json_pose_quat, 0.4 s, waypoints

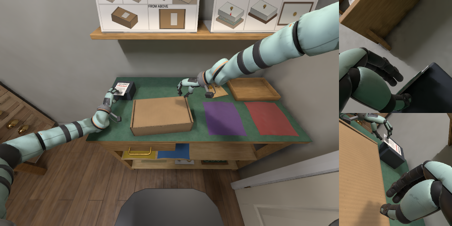R 565 -66 158, 9 18 -98, 46 87 21, 12, tips 13 27 104, 18 52 105, 4 52 105. L 652 308 77, 86 -8 -50, -50 5 -87, 22, tips 13 -23 104, 18 -56 105, 4 -59 105. Base. Head 0 43. Camera 155 1 537, 62 0 -79, 0 -100 0
{"right": {"position": [0.565, -0.066, 0.158], "rotation": [0.024, 0.239, 0.966, 0.100], "gripper": 0.012, "thumb": [0.013, 0.027, 0.104], "index": [0.018, 0.052, 0.105], "middle": [0.004, 0.052, 0.105]}, "left": {"position": [0.652, 0.308, 0.077], "rotation": [0.337, -0.582, 0.641, -0.371], "gripper": 0.022, "thumb": [0.013, -0.023, 0.104], "index": [0.018, -0.056, 0.105], "middle": [0.004, -0.059, 0.105]}, "base": [0.000, 0.000, 0.000], "head": [-0.002, 0.751]}

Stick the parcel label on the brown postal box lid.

{"right": {"index": [0.018, 0.051, 0.106], "middle": [0.004, 0.052, 0.106]}, "left": {"position": [0.661, 0.306, 0.077], "rotation": [0.336, -0.583, 0.641, -0.370], "gripper": 0.015, "thumb": [0.013, -0.026, 0.104], "index": [0.018, -0.054, 0.105], "middle": [0.004, -0.055, 0.105]}, "head": [-0.003, 0.751]}
